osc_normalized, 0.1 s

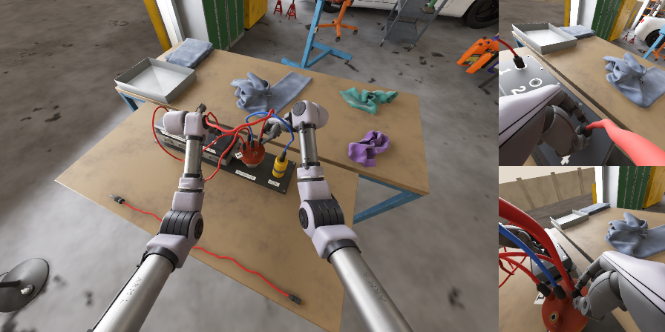R 683 -54 161, -35 59 -72, 93 33 -18, 2, tips 14 34 124, 21 57 125, 5 45 63, -12 43 56, -28 40 51. L 743 140 149, 14 -67 -73, -80 -51 31, 5, tips 7 -30 124, 21 -55 125, 5 -45 63, -12 -43 56, -28 -40 51. Base. Head 0 59. Camera 231 0 698, 52 0 -86, 0 -100 0

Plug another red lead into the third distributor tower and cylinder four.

[0.013, 0.001, 0.018, 0.000, 0.000, 0.000, 1.00, 0.000, 0.019, -0.013, 0.000, -0.013, -0.013, 0.000, 0.000, 0.000, 0.000, 0.000, 0.000, 0.000, 0.000, 0.000, 0.008, -0.004, -0.009, 0.000, 0.000, 0.000, 1.00, 0.001, -0.018, -0.017, -0.001, 0.010, -0.015, 0.000, 0.000, 0.000, 0.000, 0.000, 0.000, 0.000, 0.000, 0.000, 0.000, 0.000, 0.000, 0.000, 0.000]
